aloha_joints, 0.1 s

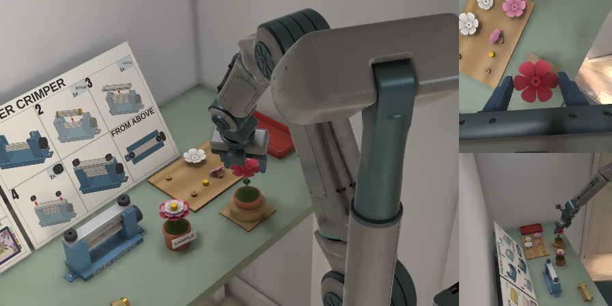R joints 1 24 -8 118 -30 23 -112, 550 -122 140, 26 -29 -92, -75 -66 -1, 65. Torso joints 519. Camera -467 574 1158, 66 -42 -62, -57 -82 -4
[0.021, 0.428, -0.134, 2.060, -0.531, 0.393, -1.963, 0.59, 0.519]

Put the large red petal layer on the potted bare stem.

[0.015, 0.437, -0.141, 2.063, -0.537, 0.383, -1.952, 0.56, 0.519]
